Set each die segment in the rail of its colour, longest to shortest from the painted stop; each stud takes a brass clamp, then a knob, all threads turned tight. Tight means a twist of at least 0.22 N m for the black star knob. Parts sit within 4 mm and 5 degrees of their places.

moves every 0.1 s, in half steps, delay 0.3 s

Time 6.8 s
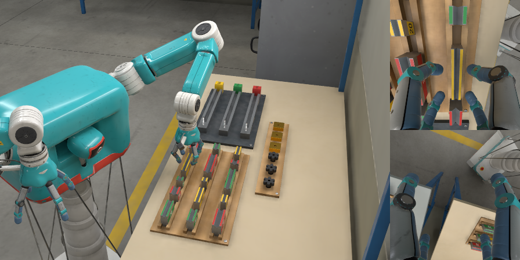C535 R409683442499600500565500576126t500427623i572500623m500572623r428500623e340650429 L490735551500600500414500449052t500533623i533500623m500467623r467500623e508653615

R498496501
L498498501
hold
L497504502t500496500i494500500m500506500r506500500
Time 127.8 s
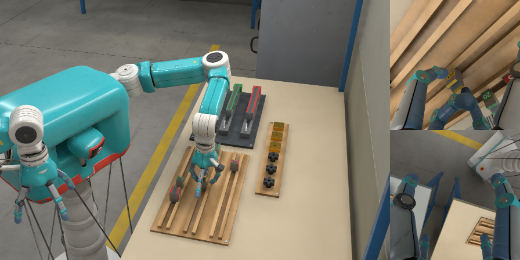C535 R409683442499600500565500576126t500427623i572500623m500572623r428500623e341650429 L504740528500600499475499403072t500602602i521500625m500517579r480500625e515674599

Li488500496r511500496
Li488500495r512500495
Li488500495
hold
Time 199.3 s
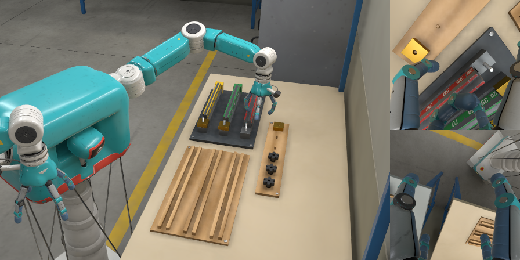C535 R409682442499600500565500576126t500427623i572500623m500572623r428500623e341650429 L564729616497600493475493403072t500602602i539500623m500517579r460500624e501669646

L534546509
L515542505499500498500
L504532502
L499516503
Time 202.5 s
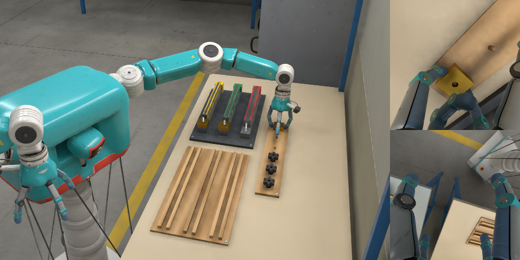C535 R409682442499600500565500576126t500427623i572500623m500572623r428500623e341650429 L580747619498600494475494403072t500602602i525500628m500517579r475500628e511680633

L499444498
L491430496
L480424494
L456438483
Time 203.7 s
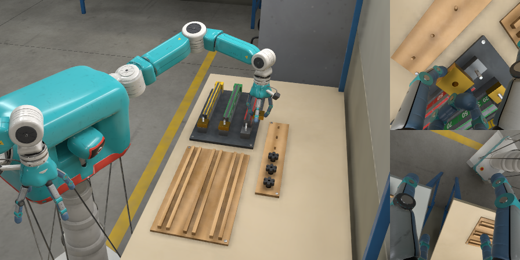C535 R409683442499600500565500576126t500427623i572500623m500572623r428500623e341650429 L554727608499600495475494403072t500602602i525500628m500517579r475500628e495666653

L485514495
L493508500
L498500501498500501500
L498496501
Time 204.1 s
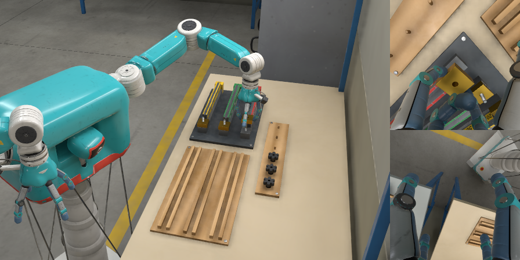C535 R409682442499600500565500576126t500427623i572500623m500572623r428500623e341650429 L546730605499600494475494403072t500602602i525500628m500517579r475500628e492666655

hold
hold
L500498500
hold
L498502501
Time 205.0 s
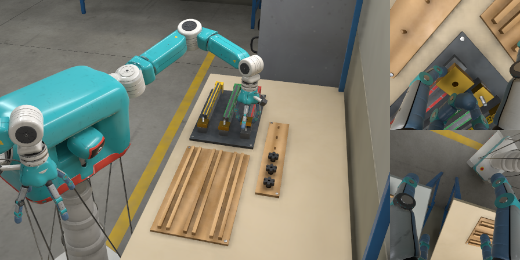C535 R409682442499600500565500576126t500427623i572500623m500572623r428500623e341650429 L546731605498600493475493403072t500602602i525500628m500517579r475500628e493666655

L500508500
L500506500
L498506501
L498508501
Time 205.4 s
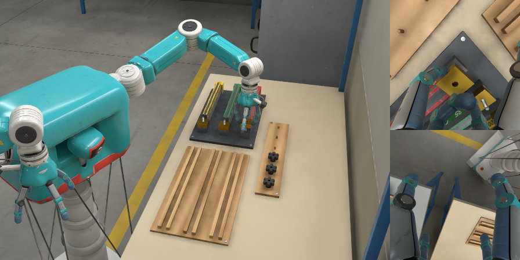C535 R409682442499600500565500576126t500427623i572500623m500572623r428500623e341650429 L546734605498600493475493403072t500602602i525500628m500517579r475500628e493667655

L498508501
L498506501
L498506501
L498508501
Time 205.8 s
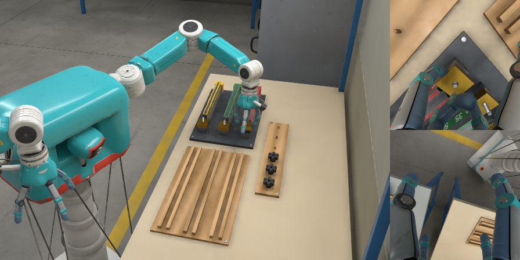C535 R409682442499600500565500576126t500427623i572500623m500572623r428500623e341650429 L546736605498600494475493403072t500602602i525500628m500517579r475500628e493667655

L500508500
L500508500
L498506501
L498502501
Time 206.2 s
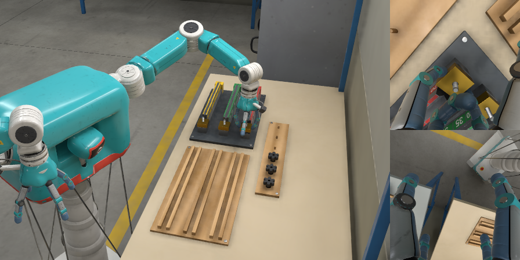C535 R409682442499600500565500576126t500427623i572500623m500572623r428500623e341650429 L546739605498600493475493403072t500602602i525500628m500517579r475500628e494667655

L498500501
hold
L498496501
hold
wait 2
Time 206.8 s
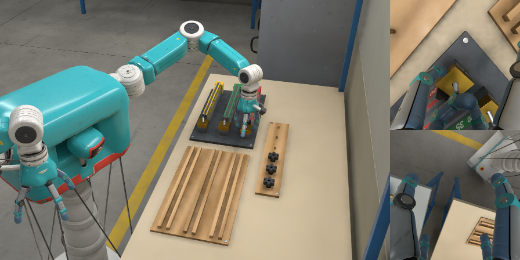C535 R409683442499600500565500576126t500427623i572500623m500572623r428500623e341650429 L546740605498600493475493403072t500602602i525500628m500517579r475500628e494668654

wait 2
Li507500500r492500500
Li508500499r492500499
hold
L498498501i507500498r493500498
Li507500498r493500498
Li507500498r493500498
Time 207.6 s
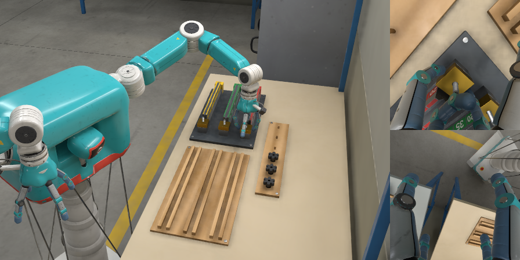C535 R409682442499600500565500576126t500427623i572500623m500572623r428500623e341650429 L546740605498600493475493403072t500602602i531500627m500517579r469500627e494668654

Li506500498r494500498
hold
Li502500498r498500498
Lr499500499
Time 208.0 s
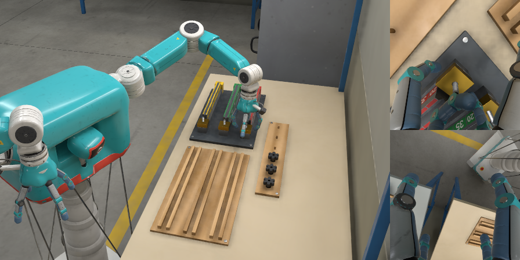C535 R409682442499600500565500576126t500427623i572500623m500572623r428500623e341650429 L546740605498600493475493403072t500602602i538500625m500517579r462500625e494668655

hold
hold
L500480500t500470520i496500500m500475533r504500500
L499460498500498500500t500459521m500447544
L501444490500488500500
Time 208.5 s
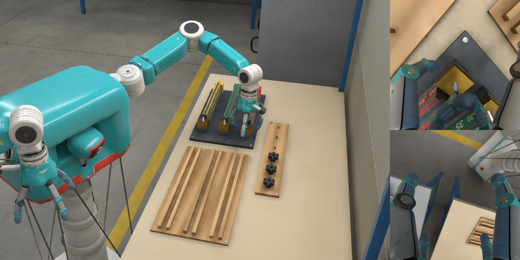C535 R409682442499600500565500576126t500427623i572500623m500572623r428500623e341650429 L546740605498600493475493403072t500602602i540500623m500517579r460500623e494668655

L504440476501476502500t500476504
L509458444503466501500t500480501
L514480415503458501500t500481500
L516492402501454502500t500484500
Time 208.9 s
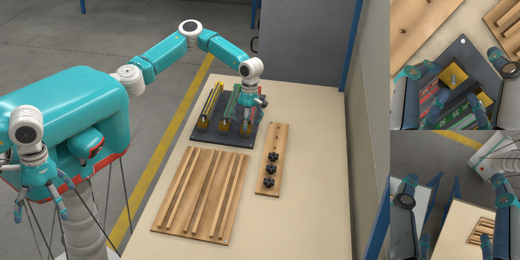C535 R409682442499600500565500576126t500427623i572500623m500572623r428500623e341650429 L546729602498600494484493401078t500561623i536500623m500470622r464500623e494666654

L516496399501452502500t500489500
L516498399503450501500t500498499i495500499m500505499r505500499
L515498400503448501500t500491498i483500496m500516496r517500495e542502414
L515498400501448502500t500497499i497500499m500503499r503500499
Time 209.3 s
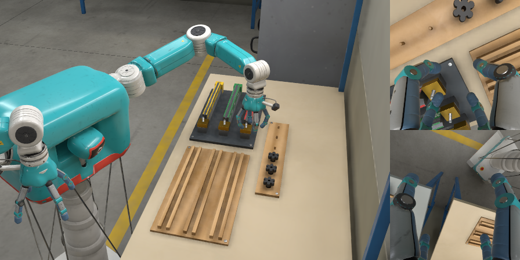C535 R409683442499600500565500576126t500427623i572500623m500572623r428500623e341650429 L550727582500600495518495402063t500541624i536500623m500465623r464500623e504668641

L515496400501448502500t500489499i491500498m500508498r508500498
L515498400503448501500t500500501i509500502m500491502r490500502
L516498399503448501500
L516504402503448501500t500504501i509500502m500491502
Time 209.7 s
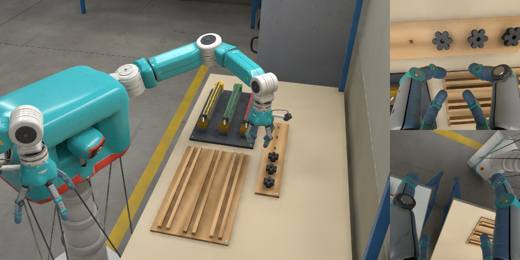C535 R409682442499600500565500576126t500427623i572500623m500572623r428500623e341650429 L554727559500600497555498416048t500534622i527500621m500473621r473500621e512669621

L514512408502450499500
L510528430500454500500
L505542456501456502500
L503542482503458501500
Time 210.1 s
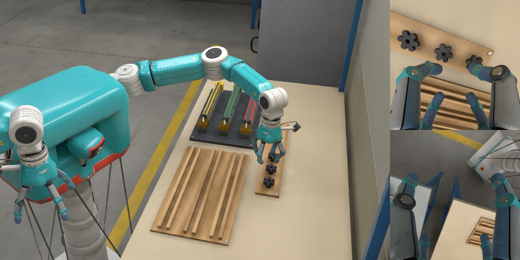C535 R409683442499600500565500576126t500427623i572500623m500572623r428500623e341650429 L557729538500600499583500444057t500535623i535500623m500465623r465500623e515672597

L500532496502464499500
L498518501500480500500
hold
hold
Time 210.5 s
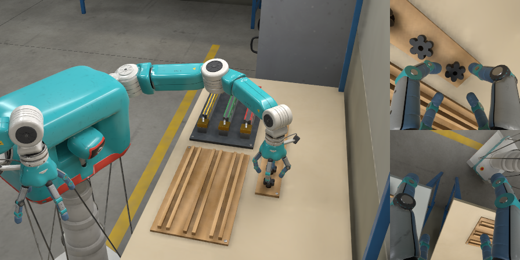C535 R409683442499600500565500576126t500427623i572500623m500572623r428500623e341650429 L558738531500600501596501473058t500535623i535500623m500464623r464500623e515677589

hold
hold
hold
hold
L499494503
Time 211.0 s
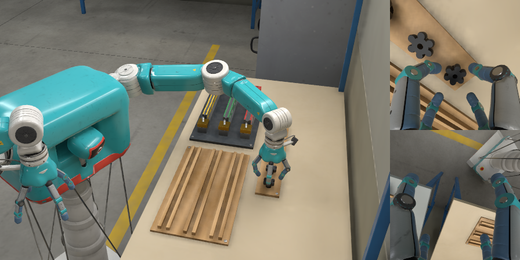C535 R409682442499600500565500576126t500427623i572500623m500572623r428500623e341650429 L558739531499600501597501475058t500535623i535500623m500464623r464500623e515678589

hold
L498496501
hold
L498500501t500496500i496500500m500504500r504500500
L497508499499500498500t500495500i495500500m500505500
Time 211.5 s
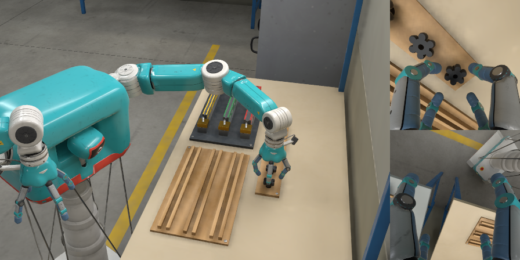C535 R409683442499600500565500576126t500427623i572500623m500572623r428500623e341650429 L558738532499600501597501475058t500535623i535500623m500464623r464500623e515678589

L497516499500500496500t500495500i495500500m500505500r504500500
L498518501t500495500i495500500m500505500r504500500
L499518503t500495500i495500500m500505500r504500500
L498514501t500495500i495500500m500505500r504500500
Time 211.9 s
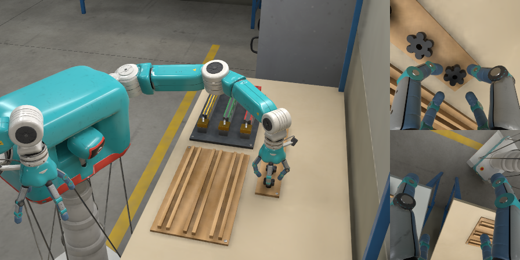C535 R409683442499600500565500576126t500427623i572500623m500572623r428500623e341650429 L558741531501600500597499475049t500531623i531500623m500468623r468500623e515678589

L498506501t500495500i495500500m500505500r504500500
L498500501t500495500i495500500m500505500r504500500
Lt500495500i495500500m500505500r504500500
Lt500495500i500500499m500505500r499500500
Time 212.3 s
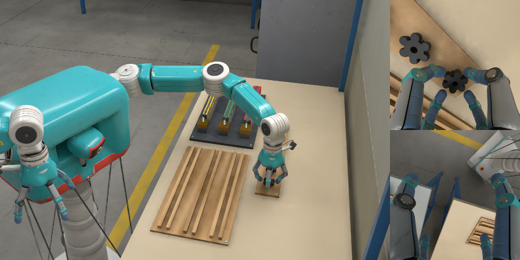C535 R409683442499600500565500576126t500427623i572500623m500572623r428500623e341650429 L558744531501600500597499475038t500525623i526500623m500474623r472500623e515680589

Lt500500499m500505500
Lt500498499i496500499m500502499r502500499
Lt500487494i480500492m500516492r518500493
Lt500477488i467500483m500529482r532500484
Lt500471482i461500473m500537473r538500476
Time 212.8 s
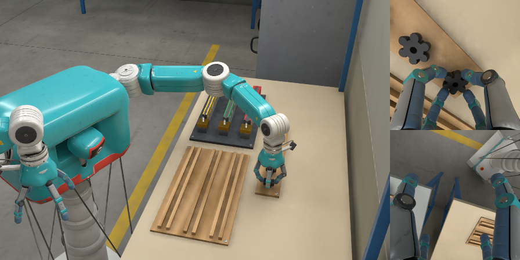C535 R409683442499600500565500576126t500427623i572500623m500572623r428500623e341650429 L558744531501600500597499475031t500523623i525500623m500478624r472500623e515680590

Li461500472m500535474
Lt500475484
Lt500480488i467500480m500528482r529500484
Lm500529481r529500483
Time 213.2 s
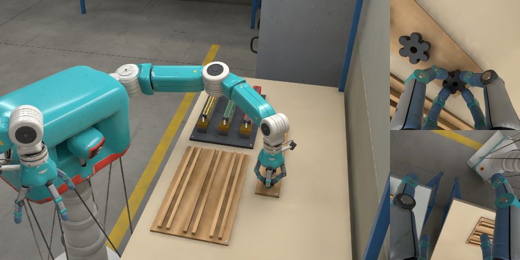C535 R409683442499600500565500576126t500427623i572500623m500572623r428500623e341650429 L558744531501600500597499475023t500518622i523500623m500481622r477500622e515680590

Lt500476485i463500475m500533476r534500478
L498488501t500475483i462500473m500534474r535500476
L498476501
L498458501500498500500t500478487i465500478m500531478r531500481
L497442502500496500500t500483491i472500485m500525485r525500487
L491426513500484500500
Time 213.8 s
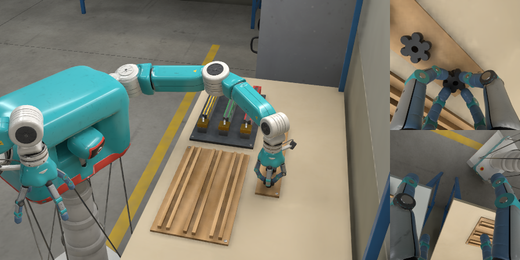C535 R409683442499600500565500576126t500427623i572500623m500572623r428500623e341650429 L558742531501600500597499475022t500517622i522500622m500482622r478500621e515679590

L481422526500472500500
L466442550498464501500i471500484e496454569
L452468573498460501500
L448486586500458500500t500482489i470500482m500526482r526500484
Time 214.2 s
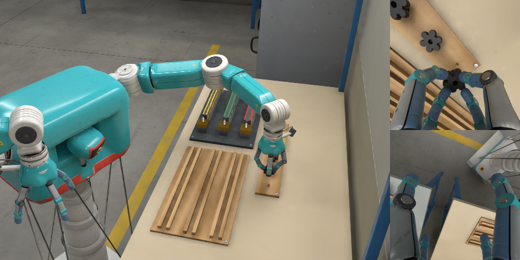C535 R409683442499600500565500576126t500427623i572500623m500572623r428500623e341650429 L556728534501600501599499486022t500517622i522500622m500482622r478500622e515671594

L446494587501456502500t500479487i467500479m500530479r530500481
L443498586499452503500t500477485i464500475m500532476r533500478
L443498586498452501500t500476484i462500474m500534474r534500477
L445498585501452502500r534500476
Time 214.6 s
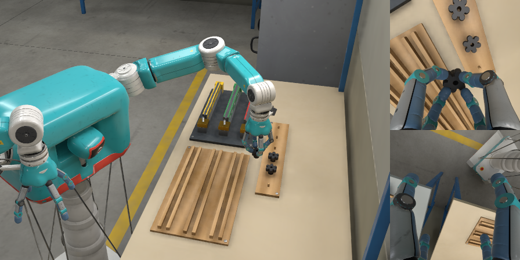C535 R409682442499600500565500576126t500427623i572500623m500572623r428500623e341650429 L545724551501600500598499518022t500517622i522500622m500482622r478500622e512665616

L445498585501450502500i463500474
L445498585501450502500
L445496585499450503500
L445498585499450503500
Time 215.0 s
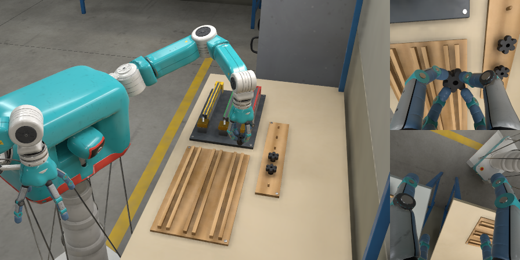C535 R409683442499600500565500576126t500427623i572500623m500572623r428500623e341650429 L533724570501600500584499553022t500517622i522500622m500482622r478500622e505663637

L445498585501452502500
L446498587501452502500
L445498585501454502500
L446498582501456502500t500478485i465500477m500531477r531500479e417520567
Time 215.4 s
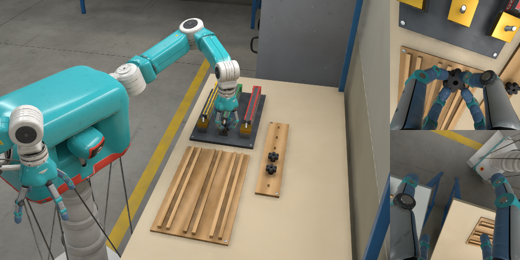C535 R409682442499600500565500576126t500427623i572500623m500572623r428500623e341650429 L521724589500600500559500581022t500517622i522500622m500482622r478500622e492664655

L450498577500458500500t500483490i472500484m500525484r525500486
L458502565500460500500
L467506552501464502500
L480512532501476502500
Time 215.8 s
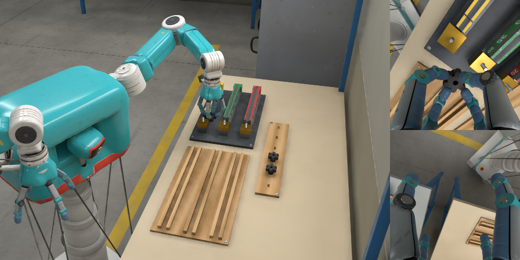C535 R409683442499600500565500576126t500427623i572500623m500572623r428500623e341650429 L509724607500600500528500596022t500517622i522500622m500482622r478500622e473668670

L491516515501486502500
L497510507
L499500503500498500500
L498498501t500482490i470500483m500526483r526500485
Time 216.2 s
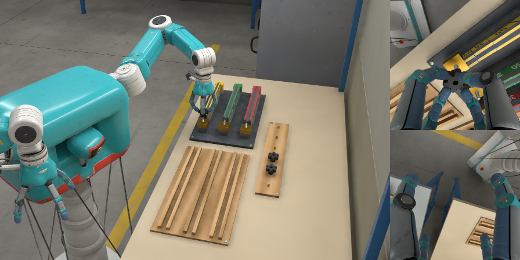C535 R409682442499600500565500576126t500427623i572500623m500572623r428500623e341650429 L504727615500600500508500600022t500517622i522500622m500482622r478500622e464669674

Lt500483490i472500484m500525484r525500486
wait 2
L500500500
hold
Lt500482490i470500483m500526483r526500485
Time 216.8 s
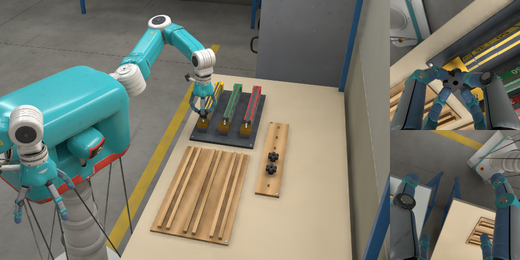C535 R409682442499600500565500576126t500427623i572500623m500572623r428500623e341650429 L504727615500600500507500600022t500517622i522500622m500482622r478500622e463669675

Lt500479487i467500479m500530479r530500481
Lt500477485i464500476m500532476r533500478
Lt500476484i463500474m500534474r534500476
L502500499
L503496498
L504498500
L503504501t500478486i465500477m500531477r531500479
L500506500t500483490i472500484m500525484r525500486
L500510500t500482490i470500483m500526483r526500485
L500510500t500483490i472500484m500525484r525500486
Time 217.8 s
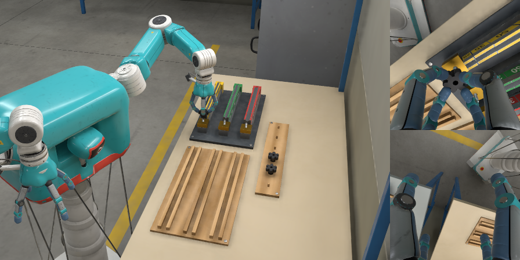C535 R409682442499600500565500576126t500427623i572500623m500572623r428500623e341650429 L505727615500600500507500600022t500517622i522500622m500482622r478500622e464669674

L500508500e503506501
L500508500
L500508500
L500506500t500482490i470500483m500526483r526500485
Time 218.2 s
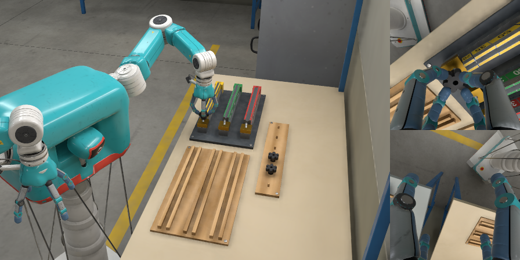C535 R409682442499600500565500576126t500427623i572500623m500572623r428500623e341650429 L505730615499600500507500600022t500517622i522500622m500482622r478500622e464669674

L500498500t500479486i466500478m500530478r531500480
Lt500478486m500531477
Li466500477
hold
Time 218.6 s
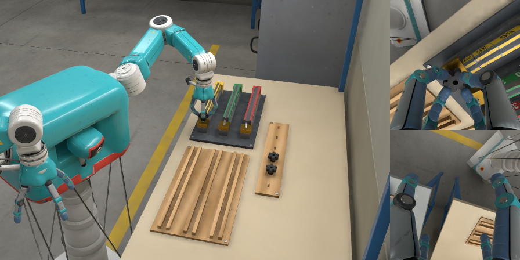C535 R409682442499600500565500576126t500427623i572500623m500572623r428500623e341650429 L505731615500600500507500600022t500517622i522500622m500482622r478500622e464669674

hold
hold
L503496501502516499500t500476484i463500474m500534474r534500477
L504496502502536499500
L504496502500566500500
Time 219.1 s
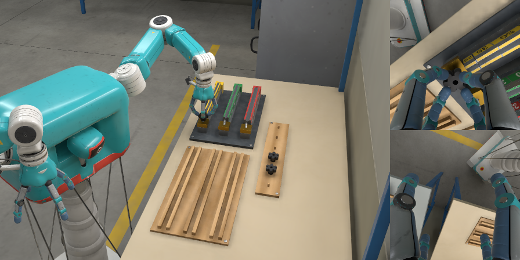C535 R409682442499600500565500576126t500427623i572500623m500572623r428500623e341650429 L505731615500600500507500600022t500517622i522500622m500482622r478500622e464669674

L504496502500594500500e501506502
L504496502500608500500
L504496502500610500500
L504496502500610500500e503506498
